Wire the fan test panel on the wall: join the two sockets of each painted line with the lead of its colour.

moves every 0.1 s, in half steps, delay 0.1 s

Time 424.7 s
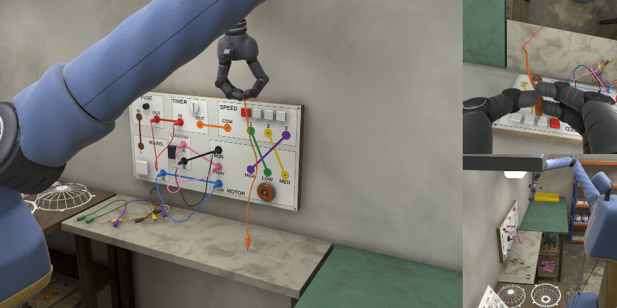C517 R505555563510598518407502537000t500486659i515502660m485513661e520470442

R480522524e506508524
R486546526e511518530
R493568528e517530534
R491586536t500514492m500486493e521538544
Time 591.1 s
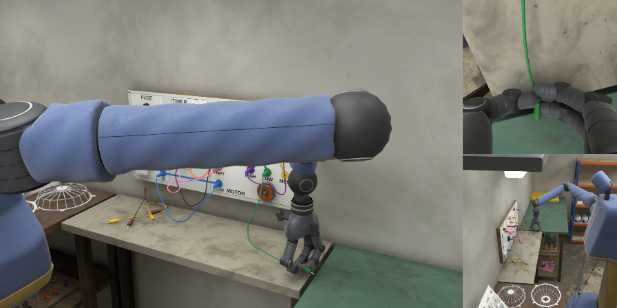C517 R546667535502600501572498570000t500487657i515502658m485512659e547541433

R464394509496452498500t500512494i500492496m500488495e496456504
R448384513494430498500t500513492i500490494m500486493e494450514
R438384517494414496500t500516490i500488493m500484492e494448516
R430390519494404494500t500519488i500486491m500482490e492446522
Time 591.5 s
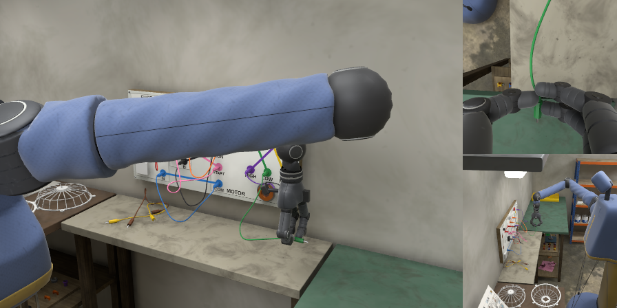C517 R538646537504600501538498592000t500487658i515502659m485512660e546533433

R426390525494404494500t500521485i500484489m500480488e489442530
R421392530494408494500t500523484i500482488m500478487e489444532
R419394540496414492500e487444538
R417398548500418492500e483442542
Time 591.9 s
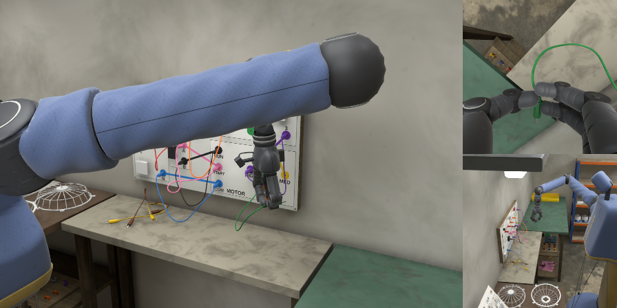C517 R522623542509600503469500595000t500487658i515502659m485511660e544520438

R417402552502422492500t500523483i500482487m500478487e483446538
R421402556504428494500e481448538
R431406567504436496500e479448542
R442412579506446496500e475446548
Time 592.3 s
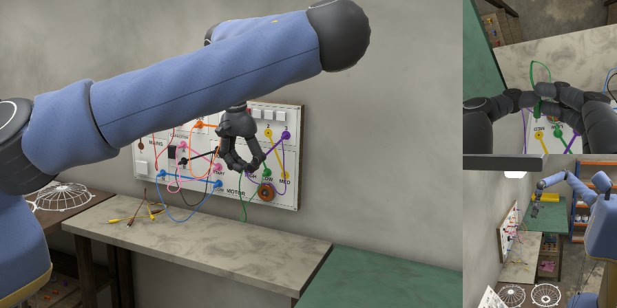C517 R505601555511599511422502562000t500487658i515502659m485511660e540507447

R466428595506466496500e461422555
R490444608506484498500e451414561
R510468602504494500500e465452561
R522490586504498500500e483490556
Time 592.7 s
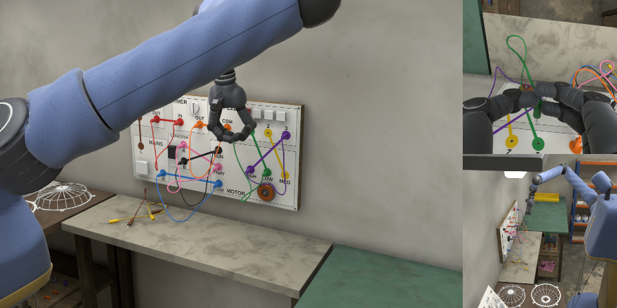C517 R500587577510598517410502543000t500487658i515501659m485511660e531489461

R527504563
R521508538
R510506518
R500500504t500522484i500483488m500479487
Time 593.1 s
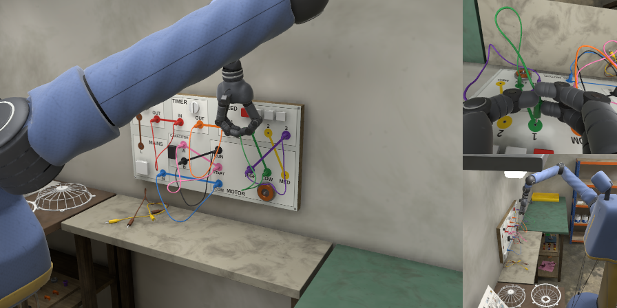C517 R505588589509598518409501542000t500487658i515501659m485511660e527488471

Rt500519487i500486490m500481489
Rt500516489i500488492m500484491
Rt500513492i500491494m500487493
Rt500511493i500492495m500488494
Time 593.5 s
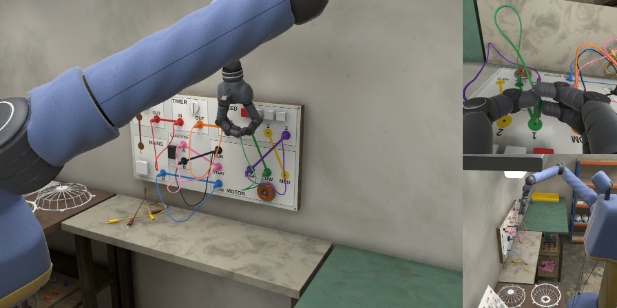C517 R505588590510598519409501542000t500487658i515501659m485511661e528488471

R500498500
R500498498
R498498498
hold
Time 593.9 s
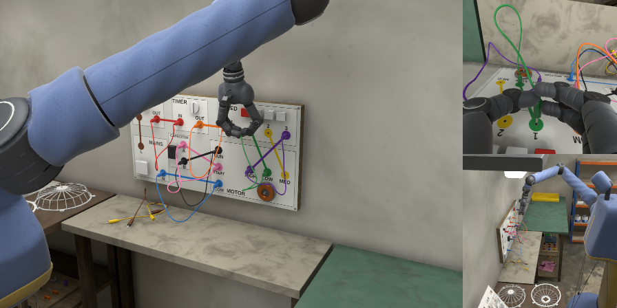C517 R505589590510598519410501543000t500487658i515501659m485512661e528488471

hold
R498502508500502500500
R502508518500506500500
R506510524500508500500
R506510524500508500500
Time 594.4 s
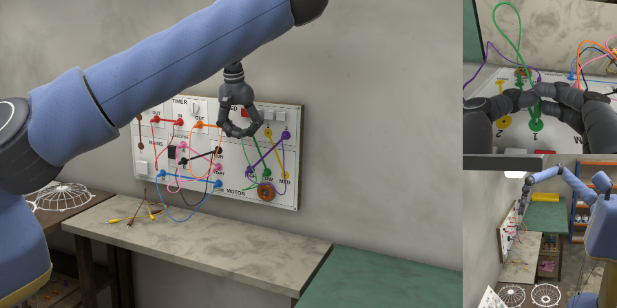C517 R506590592510598518411501545000t500487658i515501659m485512661e527489475

R504510518502506500500
R504506512
R504502508
R500502506e498502508
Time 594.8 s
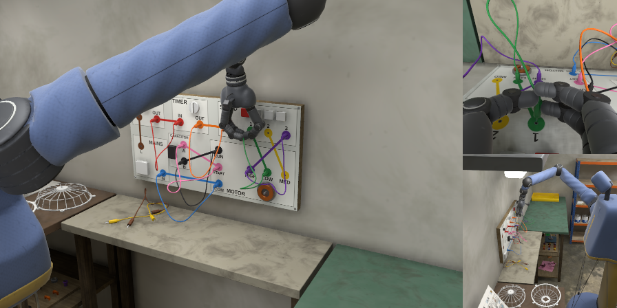C517 R508593596510598518412500548000t500487659i515501659m485512661e527491477

R500502506
R500500508
Rt500514491i500491494m500486492
Rt500517489i500489492m500484491
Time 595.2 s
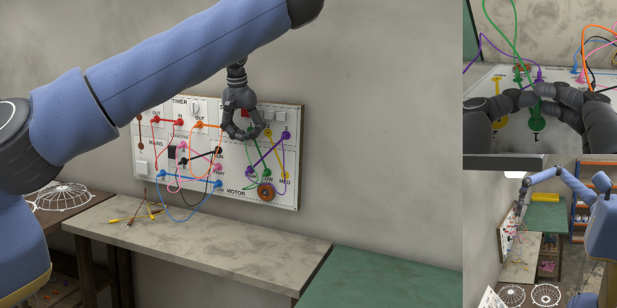C517 R508594597511598519412500548000t500487658i515501659m485512661e527491478

Rt500519488i500487491m500482490
Rt500521486i500485490m500480489
R498496504t500524482i500483487m500477486
R498490502
